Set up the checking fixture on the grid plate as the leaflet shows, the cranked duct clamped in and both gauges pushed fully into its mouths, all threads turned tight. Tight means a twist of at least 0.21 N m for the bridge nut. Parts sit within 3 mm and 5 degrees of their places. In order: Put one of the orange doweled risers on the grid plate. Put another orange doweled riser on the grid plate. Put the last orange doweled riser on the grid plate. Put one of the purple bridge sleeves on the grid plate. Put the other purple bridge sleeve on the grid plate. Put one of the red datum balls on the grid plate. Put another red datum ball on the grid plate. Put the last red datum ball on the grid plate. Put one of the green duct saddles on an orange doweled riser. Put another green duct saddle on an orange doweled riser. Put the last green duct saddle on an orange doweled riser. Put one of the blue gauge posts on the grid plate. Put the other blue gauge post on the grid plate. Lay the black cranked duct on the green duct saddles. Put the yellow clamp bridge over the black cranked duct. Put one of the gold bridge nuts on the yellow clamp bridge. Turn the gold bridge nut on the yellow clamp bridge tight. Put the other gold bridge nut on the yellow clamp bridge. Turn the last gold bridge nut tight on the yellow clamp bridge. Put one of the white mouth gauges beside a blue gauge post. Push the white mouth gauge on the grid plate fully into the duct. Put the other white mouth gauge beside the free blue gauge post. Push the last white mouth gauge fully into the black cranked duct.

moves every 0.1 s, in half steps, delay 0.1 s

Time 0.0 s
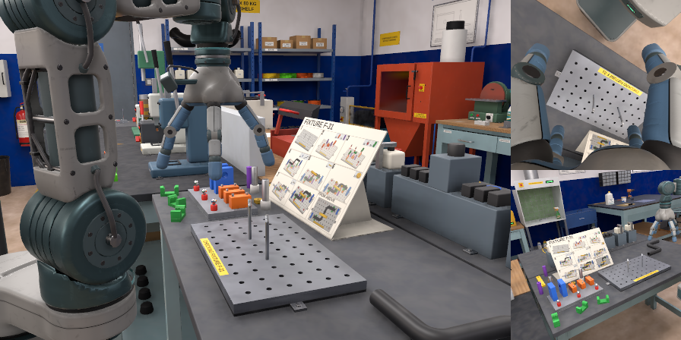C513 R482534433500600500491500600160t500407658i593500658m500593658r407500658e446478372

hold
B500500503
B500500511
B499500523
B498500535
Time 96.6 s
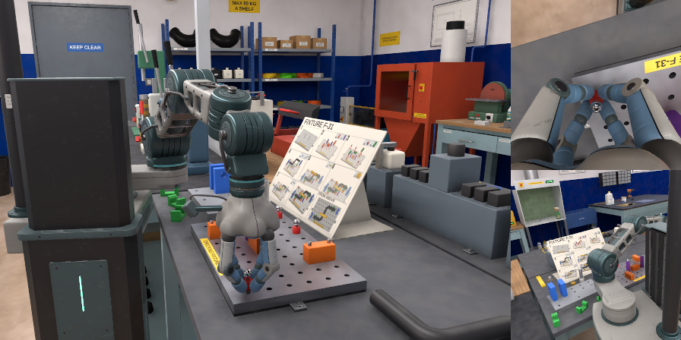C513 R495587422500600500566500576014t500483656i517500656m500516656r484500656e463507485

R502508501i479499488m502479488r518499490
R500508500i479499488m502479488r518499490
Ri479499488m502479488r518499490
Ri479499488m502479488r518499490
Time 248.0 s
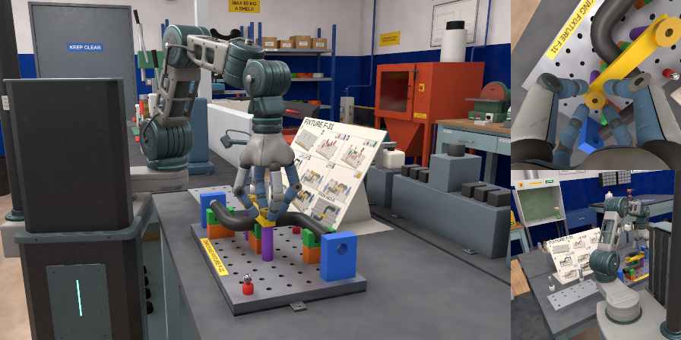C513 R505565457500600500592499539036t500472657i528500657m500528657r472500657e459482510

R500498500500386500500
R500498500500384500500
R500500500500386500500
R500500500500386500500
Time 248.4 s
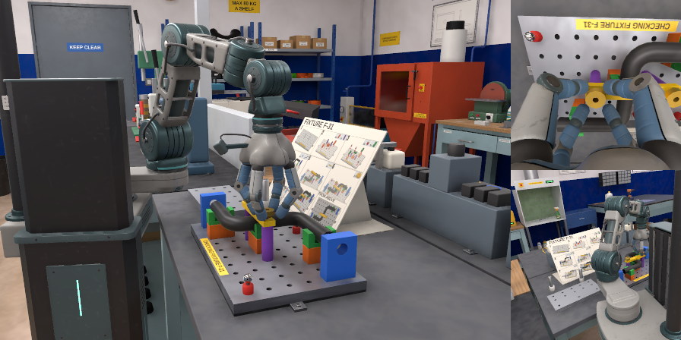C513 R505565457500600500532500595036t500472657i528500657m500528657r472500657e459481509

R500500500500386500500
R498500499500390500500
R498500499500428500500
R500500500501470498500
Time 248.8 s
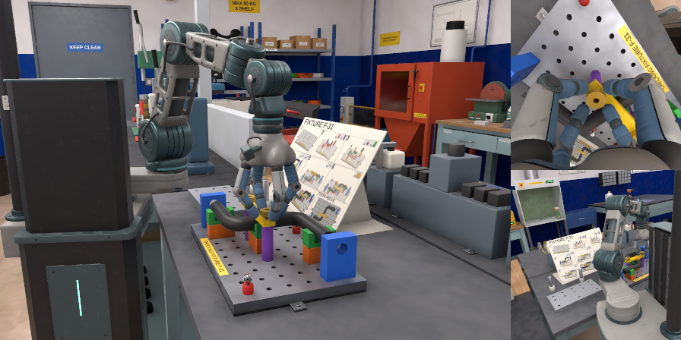C513 R505565457500600500456500590036t500472657i528500657m500528657r472500657e458480508

hold
hold
Rt500504500i497500500m500496500r504500500
Ri491500500
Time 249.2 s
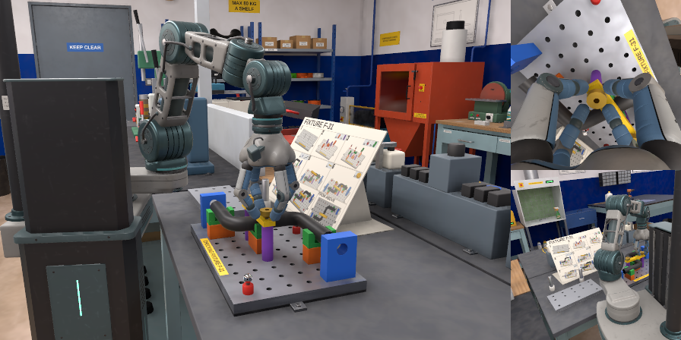C513 R505565457500600500451500587036t500472657i528500657m500528657r472500657e458480507

R499502502t500504500m500496500r505500500
R499502502500508500500t500505500i496500500m500496500r505500500
R500500500500546500500i502500500m500496500r505500500
R502500501499588502500t500502500m500496500r504500500
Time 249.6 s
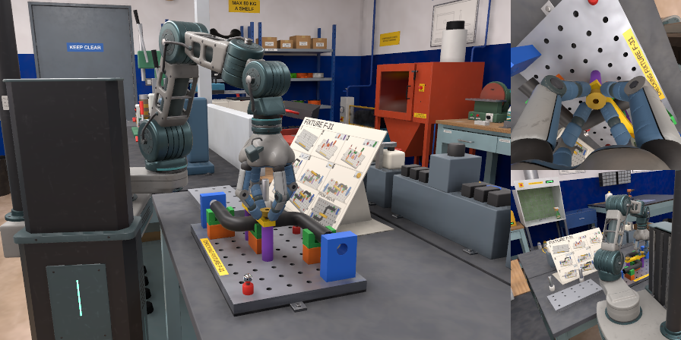C513 R505565457501600500456500590026t500478657i523500658m500523657r478500657e458480508

R501500503499610502500t500502499i495500498m500497499r503500499
R499500502500614500500t500507496i486500494m500490495r509500495
R500500500500614500500t500512494i479500491m500484492r516500492
R500500500500614500500t500514493i478500489m500482490r518500490
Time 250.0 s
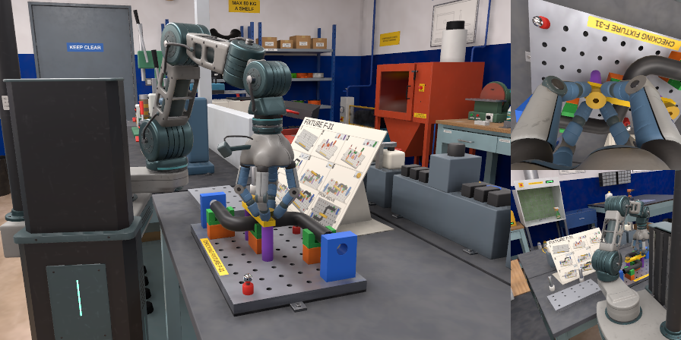C513 R505566457500600500532500595024t500478657i522500657m500521657r480500657e458480508

R499498502500614500500i479500490m500483491
R499498502500614500500i480500490
R499498502500614500500
R499498502500614500500
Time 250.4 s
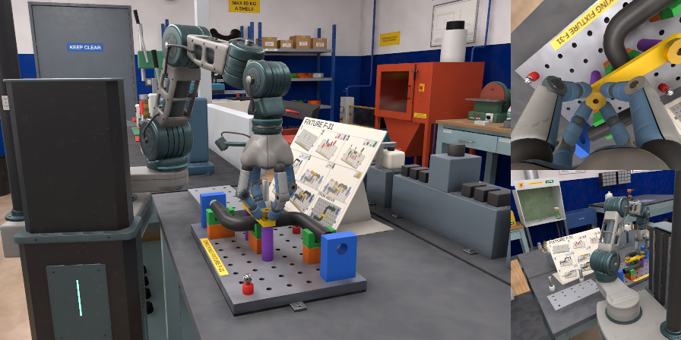C513 R505566457500600500591500540022t500479657i521500657m500520656r480500657e459481509

R501498503500614500500
R501498503500614500500
R501498503500614500500
R501498503500614500500
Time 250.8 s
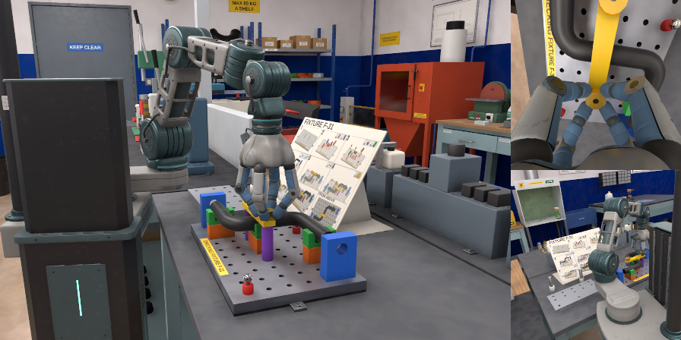C513 R505566456500600500591500460022t500479657i521500657m500520656r480500657e459482510

R501498503500614500500
R501498503500614500500
R503498503500614500500
R503498503500614500500
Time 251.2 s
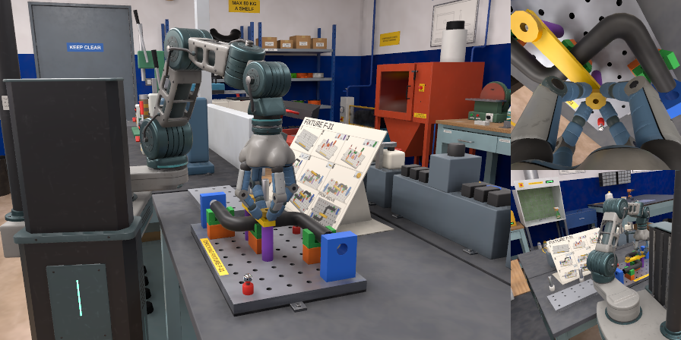C513 R505566456500600500532500405022t500479657i521500657m500520656r480500657e460483510

R503498503500614500500
R503498503500614500500
R503498503500614500500
R503498503498614499500
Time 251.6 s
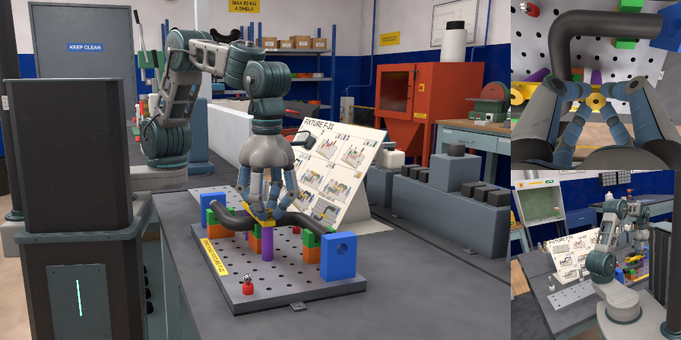C513 R505566457500600500451500413022t500479657i521500657m500520657r480500657e460484511

R503496503498614499500
R504496501500614500500i480499490m501483491r518499490
R504498501500614500500i480499490m501483491r518499490
R504496501498614499500i480499490m501483491r518499490
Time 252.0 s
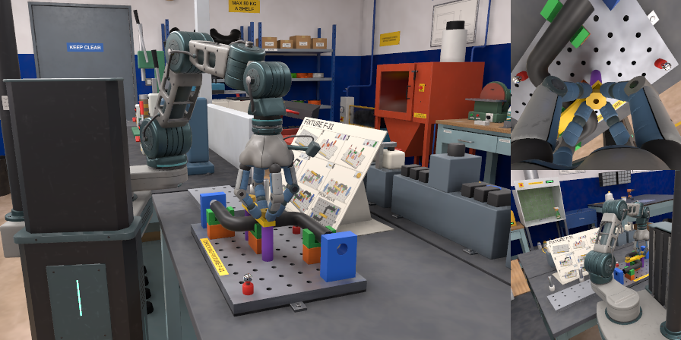C513 R505566457500600501403500478022t500479657i521500657m500521657r480500657e460485511

R502496501498614499500t500512495i480499491m501483491r518499491
R502496501500606500500t500509496i485499493m501487493r513499493
R502496501500568500500t500503499i495500498m500496498r505500498
Rt500499500i501500500m500501500r499500500
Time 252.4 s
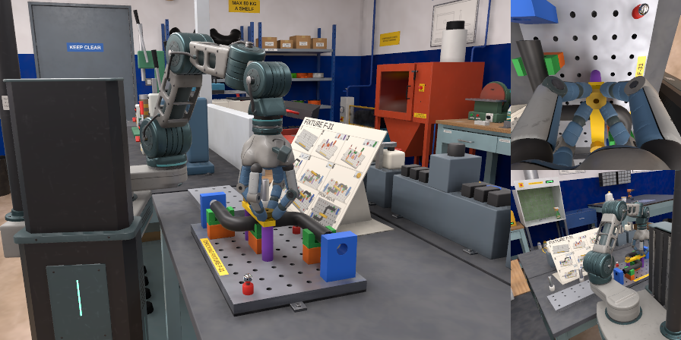C513 R505566457500600500415499552023t500479657i522500657m500521657r480500657e460486512

Rt500497500i503500500m500503500r497500500
Rt500496500i504500500m500504500r495500500
hold
Rt500498500i502500499
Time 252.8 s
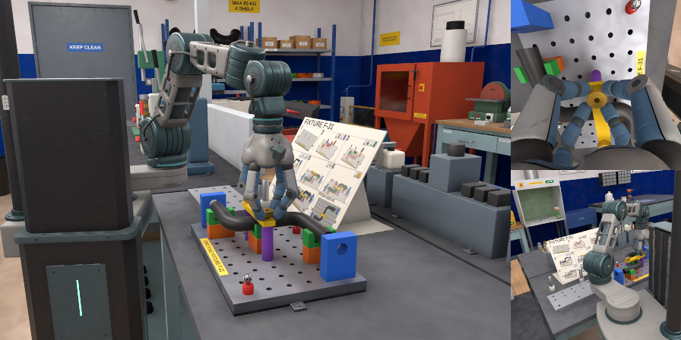C513 R505565457500600500417500556030t500475657i526500658m500524657r477500657e460486512

Rt500498500m500502500r497500500
Ri501500500m500502500
hold
R500500500500494500500t500499500
R500500500500454500500r499500500
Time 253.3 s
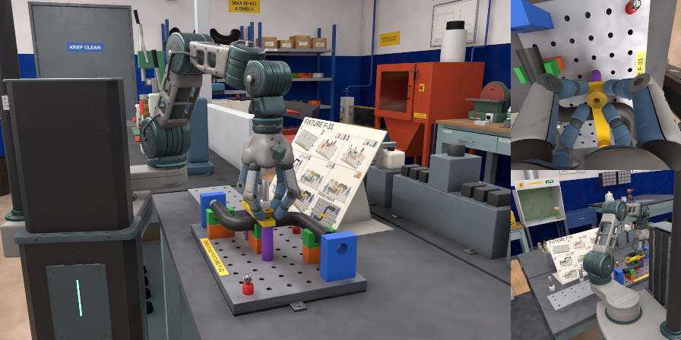C513 R505565457500600500417500555035t500473657i527500657m500527657r473500657e460486512

R500500500501412498500
R500500500501390498500
R500500500500386500500
R500500500500386500500
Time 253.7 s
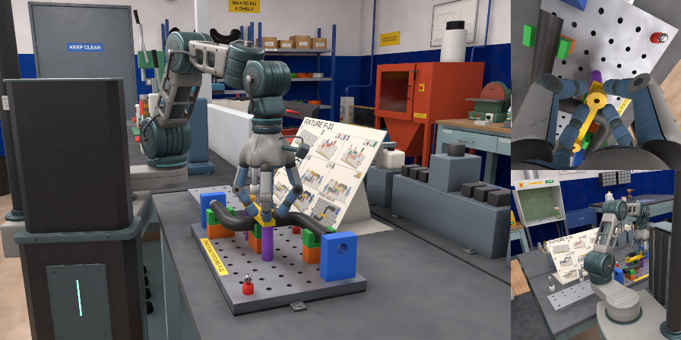C513 R505565457500600500400500496036t500472657i528500657m500527657r472500657e460485511

R500498500500386500500
R498498499500386500500
R500500500500386500500
R500500500500386500500
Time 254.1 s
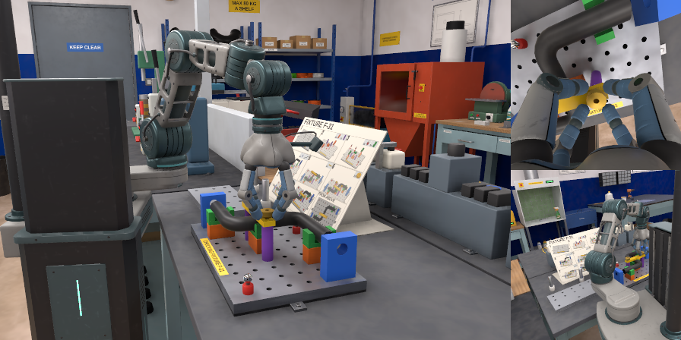C513 R505565457500600500435500424036t500472657i528500657m500527657r472500657e460484511

R500500500500386500500
R499500502500386500500
R500500500500384500500
R500500500500384500500
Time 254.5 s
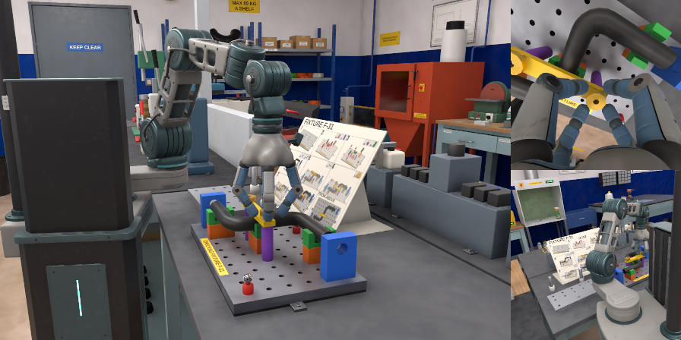C513 R505565457500600500513500401036t500472657i528500657m500527657r472500657e460483511

R500500500502386501500
R500500500502386501500
R500500500500386500500
R500500500500386500500
